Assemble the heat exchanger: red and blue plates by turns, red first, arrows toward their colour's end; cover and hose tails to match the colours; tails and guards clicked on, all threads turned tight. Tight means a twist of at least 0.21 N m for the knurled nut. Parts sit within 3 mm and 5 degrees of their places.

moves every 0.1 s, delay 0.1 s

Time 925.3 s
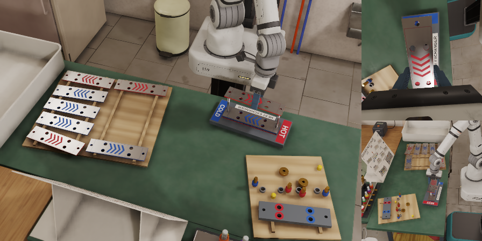C547 R561760510494600497543505590054e549635576

R500508500
R500510500
R500512501
R500518500500501500500
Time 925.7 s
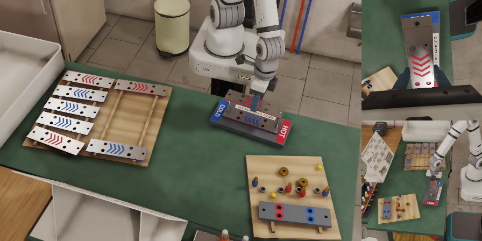C547 R561764510494600497543505590054e550636573

R500524500
R500528499
R500528500
R500526500501500498500
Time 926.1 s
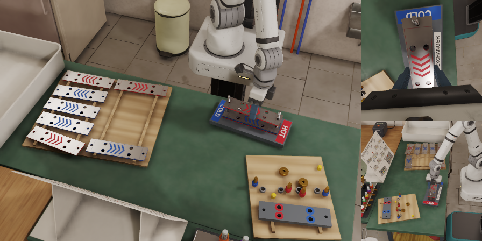C547 R561775510494600497543505590054e552640564

R500522500502500497500
R500514499502500496500
R500506499501500496500
hold
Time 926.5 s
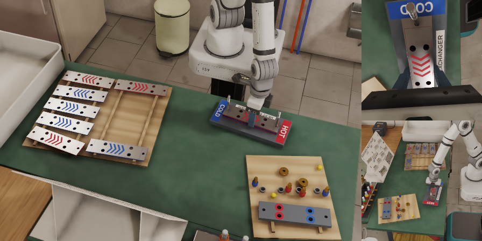C547 R561781510500600500543500590054e552643557

R500501500500500499500
hold
hold
R500501500500500500510
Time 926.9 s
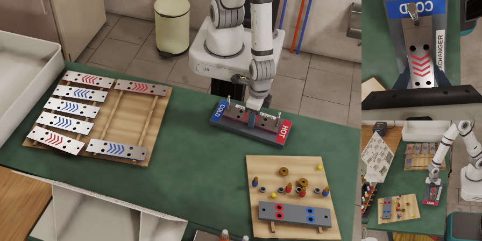C547 R561781510500600500543500590054e551643557

R500501500500500500509
hold
hold
hold
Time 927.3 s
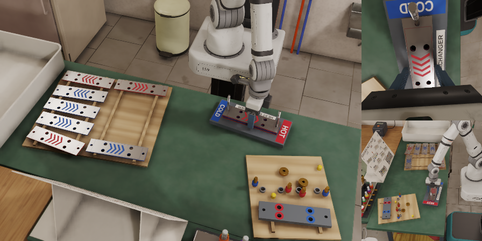C547 R561782510500600501543499590063e551643557

hold
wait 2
R500496500
R499490500
R493478498
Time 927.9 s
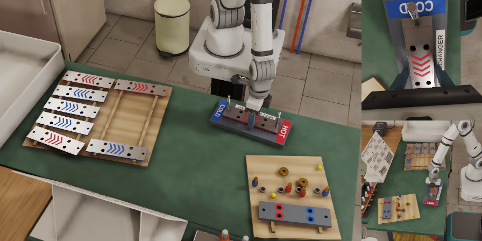C547 R561780509500600500543500590063e551642559

R484466496500499500500
R466457491500498500500
R450455486500497500500
R438462482500496501500
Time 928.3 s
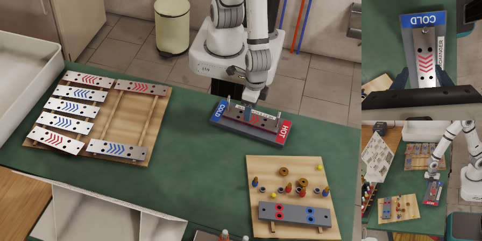C547 R552766507500600500542500591063e544637570

R433472481500496501503
R431484481500496501500
R431493480500496500504
R431499480500496501500
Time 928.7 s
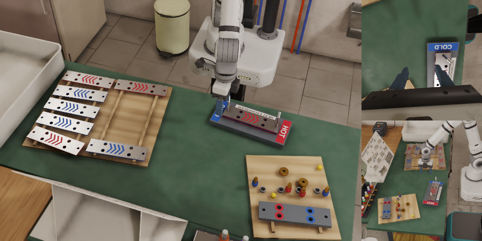C547 R524756500500600500537500593067e535637569

R430501480500496501500
R430501480500495501500
R430502480500495501500
R431508480500496501500
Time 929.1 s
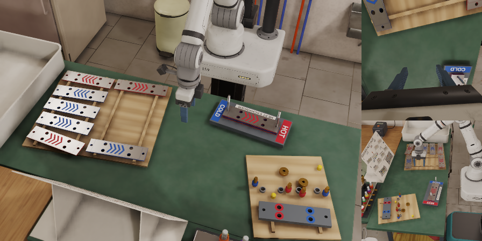C547 R492756491500600500530500595067e523642561

R431516480500496501500
R430529480500496501500
R431539480500496501500
R435544481499496500500
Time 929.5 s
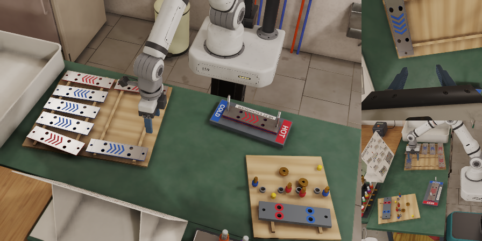C547 R468764485500600501525499597067e506655549

R443542483499497500500
R460530488499498501500
R478518493
R492507497500499501500
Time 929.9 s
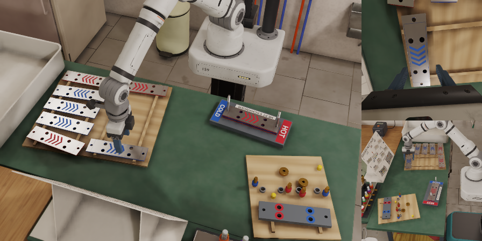C547 R447778479501600500521500598067e494668541

hold
hold
hold
hold
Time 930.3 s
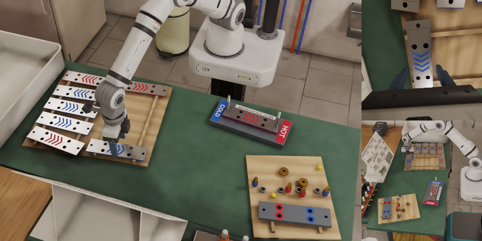C547 R446779479500600500521500598067e494669541

hold
R500503500
R500506500
R499512500
R499514500
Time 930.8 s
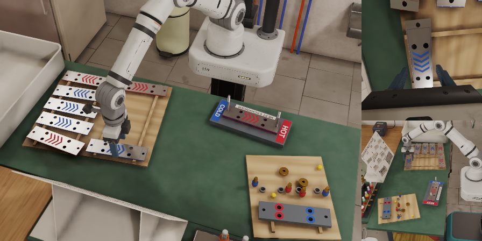C547 R446781479500600500521500598067e493670540

R500512501
R500506501
R500502500
hold
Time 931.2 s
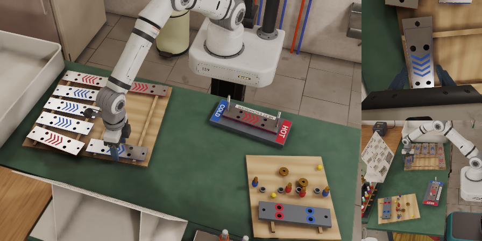C547 R446785479500600500521500598067e493672539

R500500500500501500473
hold
R500500500
hold
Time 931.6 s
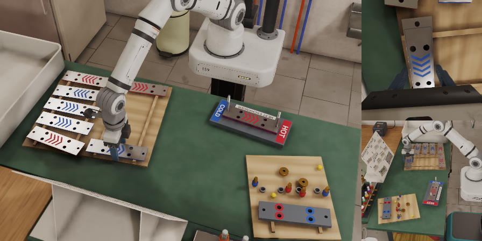C547 R446785479500600500522500598054e493672539

hold
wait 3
R500497500
R501491501500499500500
R506478502500495500500
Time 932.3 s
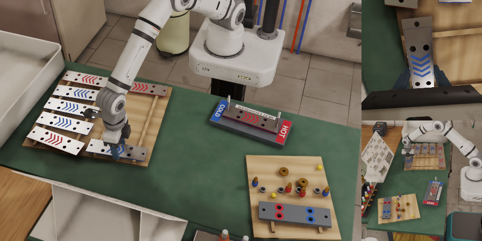C547 R446784479500600500522500598054e493671539

R515466505500489500500
R532457510500477500500
R548455515500465499500
R561459519500456499500
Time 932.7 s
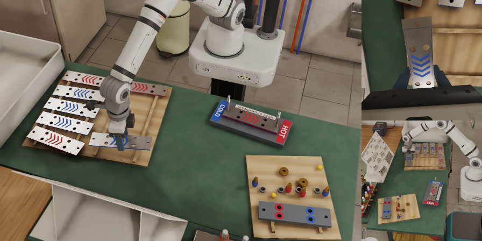C547 R455770481500600500498500600054e503658547

R566468521500451499500
R568481521501449499500
R568492521501449498500
R568499521501450498500
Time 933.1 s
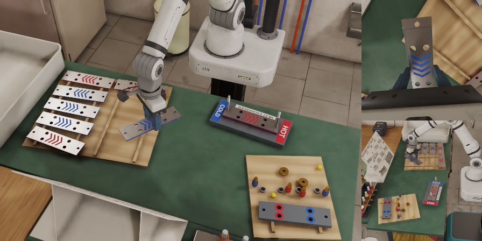C547 R485759490501600501428500570054e519645557

R567500521500450498500
R568500521499449498500
R568500521499449497500
R568500521499449497500
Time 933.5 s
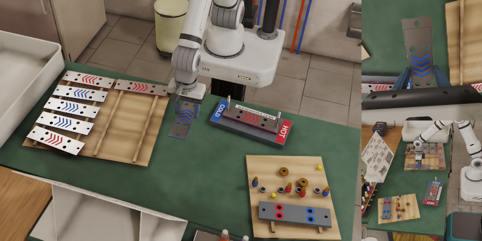C547 R513759498503600501400503505054e531639566

R568500521499449498500
R568500521499449498500
R567500521499450497500
R562501520499453497500
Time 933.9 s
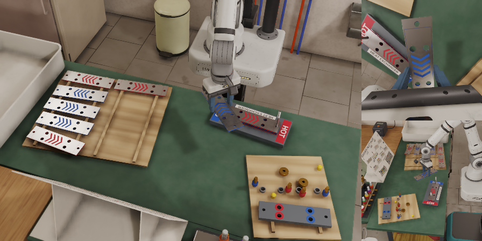C547 R537759505504600502416504445054e541636573

R555501517499459497500
R539501512499471498500
R522501506500484498500
R509501502500494499500
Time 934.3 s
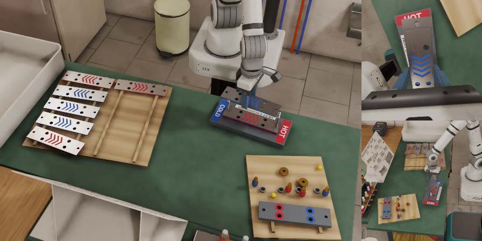C547 R557759511505600503454505411054e545635576

hold
hold
hold
R499501500
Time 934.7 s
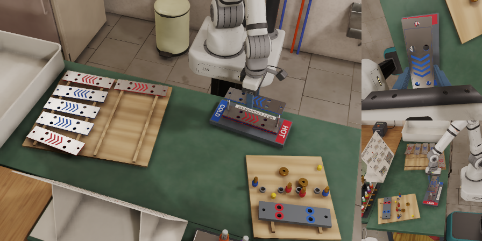C547 R558759511506600504456506410054e546635575

R500503500500499499500
R500505500
R500507500
R499509500
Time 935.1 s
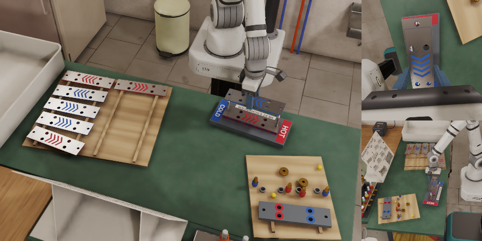C547 R558761511506600504457506410054e546635574

R499512500
R499517500
R500522500
R500526500
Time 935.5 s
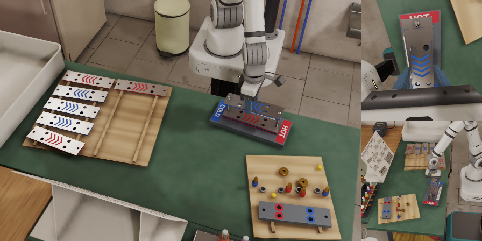C547 R558768511506600504457506410054e546637568

R500527500
R500525500499500502500
R500521500499500503500
R501513500498500504500
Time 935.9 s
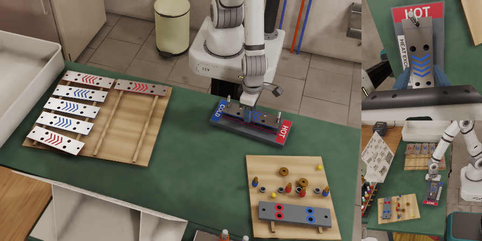C547 R558779511504600503457504410054e548641560

R500506500498500504500
hold
hold
R501501500
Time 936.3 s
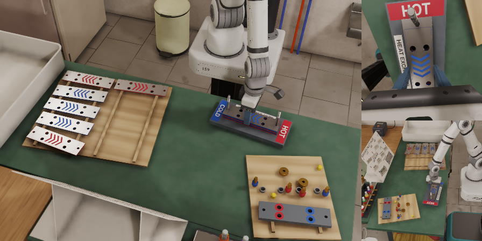C547 R558780511500600501457501410054e549641559

R501501500500500500500
hold
hold
R500501500501500499510
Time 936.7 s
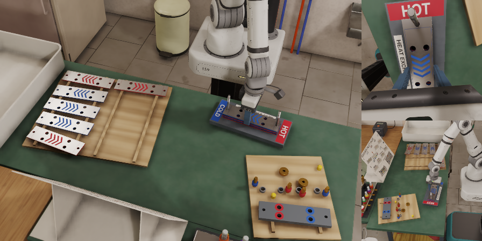C547 R558780511500600500457500410054e550641559

R500501500501500499509
hold
R500501500500500500500
hold
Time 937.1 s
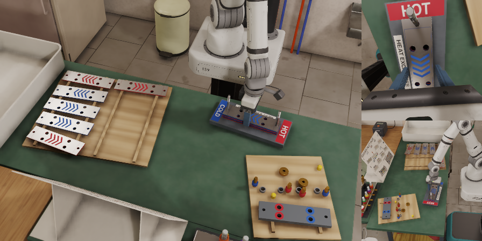C547 R558780511501600501457501410063e549642559

hold
hold
R499495500
R497490501
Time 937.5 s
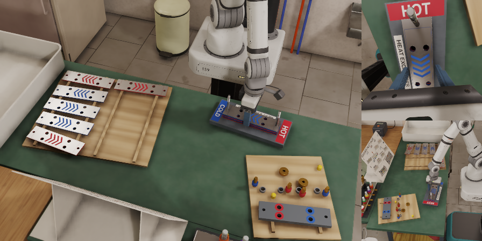C547 R558779511501600501456501410063e549641559

R487486506500499500500
R474487512500498500500
R457491518500497500500
R444496523500496500500
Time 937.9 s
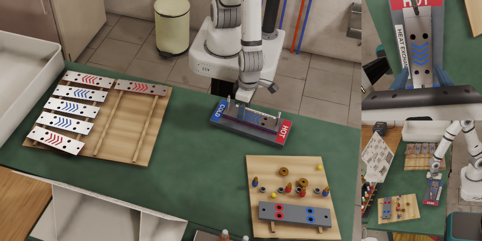C547 R545775517501600501460501409063e544638567

R437500526500496501500
R435501528500496501503
R435500528500496501500
R434500528500496501505
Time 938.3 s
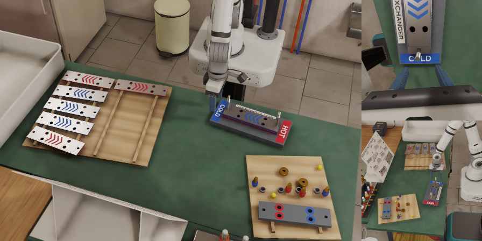C547 R522775527501600501464501407066e534636573

R434500527500495501500
R434500528500495501500
R434500528500495501500
R434500528500496501500
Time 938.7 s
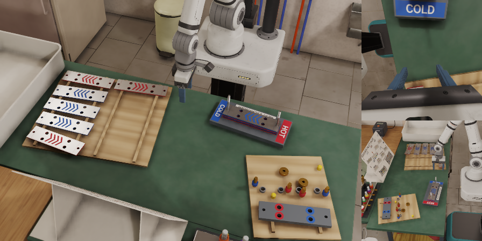C547 R492775540501600500472500404068e523636578

R434500527500496501500
R434500527501496502500
R438502526501496502500
R445505523500496501500
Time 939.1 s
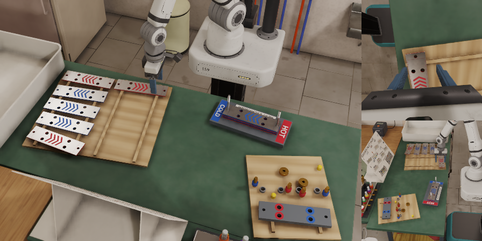C547 R469775550501600500476500403068e511638581

R461509515500497501500
R478510508
R491507503
R497503501
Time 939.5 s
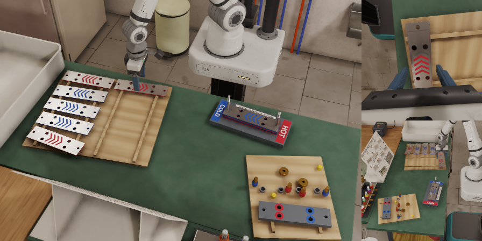C547 R459778555500600500479500402068e503641581

hold
hold
R500503500
R500506500
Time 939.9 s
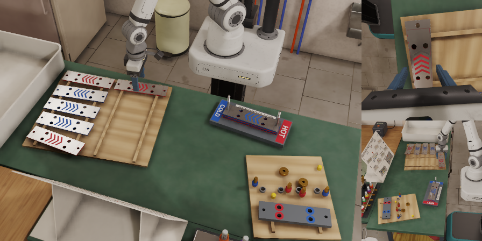C547 R458779555500600500479500402068e503642580

R500511500
R500514499
R500512500
R500507500
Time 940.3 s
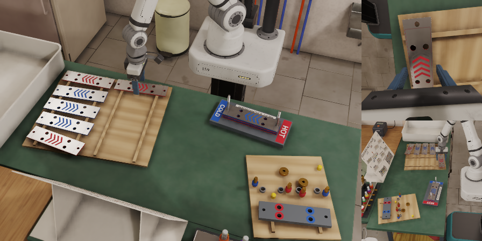C547 R458784555500600500479500402068e499644578

hold
hold
R500500500500500500472
hold
hold
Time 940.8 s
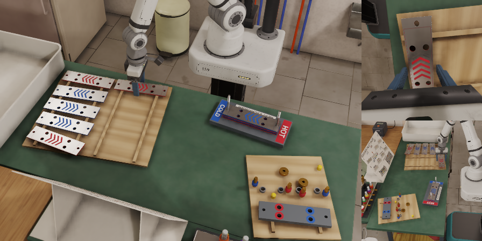C547 R458785555500600500479500402061e498644578

hold
hold
hold
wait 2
R500497500
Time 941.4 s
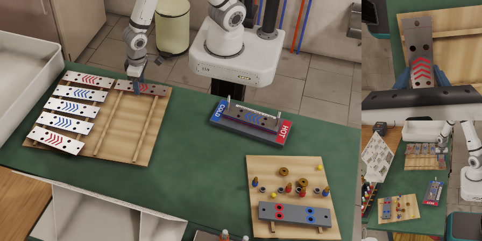C547 R458785555500600500479500402054e498644578

R501492500
R504481498
R511470496
R526460490500502499500
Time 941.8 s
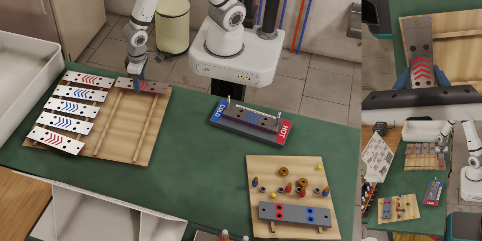C547 R460778554500600500479500402054e505641581

R542457483501503499500
R553460477501504499500
R560467475500504498500
R562479475500504498500
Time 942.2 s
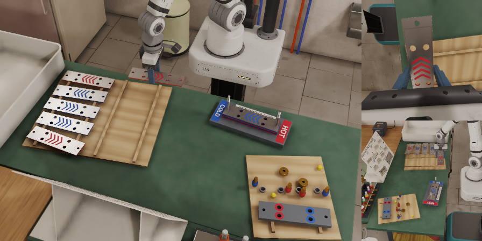C547 R480761545500600501474501404054e526633588

R562489475500504498500
R562497474500504498500
R562499473500504497500
R562500474500504497500
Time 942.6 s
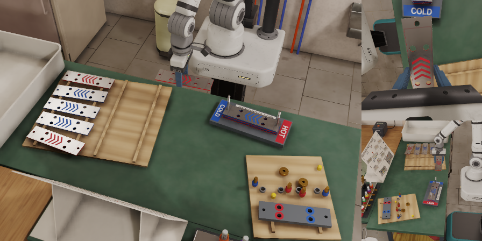C547 R505759535502600502468502405054e535632590

R562500474501504498500
R562501474501504498500
R563501473500504498500
R562500473500505498500
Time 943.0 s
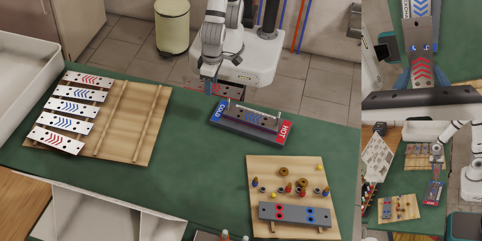C547 R533759522503600502462503407054e539632586

R561500474500504498500
R557500476501504498500
R550500479501503498500
R534501486500503498500
